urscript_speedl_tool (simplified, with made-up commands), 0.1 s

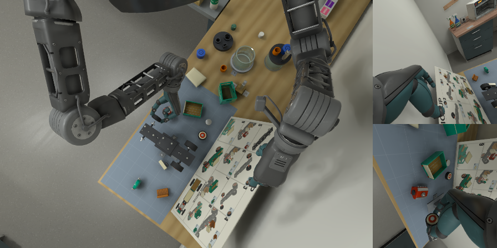R -100 949 192, -70 51 -50, 71 50 -49, 21, tips 16 22 124, 15 70 126, 7 45 64, -10 43 56. L 173 634 4, 0 100 0, 32 0 95, 35, tips 15 -12 124, 15 -81 125, 7 -44 74, -10 -40 66. Base. Camera 1040, 1 99 17, 100 -1 0

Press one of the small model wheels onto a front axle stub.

right: speedl(in_tool([-0.012, -0.006, 0.013, 0.00, 0.00, 0.00]), a=5)
right: rq_move(240)
right: set_thumb([0.000, 0.000, 0.000])
right: set_index([0.000, 0.000, 0.000])
right: set_middle([0.000, 0.000, 0.000])
right: set_ring([0.000, 0.000, 0.000])
left: speedl(in_tool([0.000, 0.000, 0.000, 0.00, 0.00, 0.00]), a=5)
left: rq_move(161)
left: set_thumb([0.000, 0.000, 0.000])
left: set_index([0.000, 0.000, 0.000])
left: set_middle([0.000, 0.000, 0.000])
left: set_ring([0.000, 0.000, 0.000])
set_base([0.000, 0.000, 0.00])
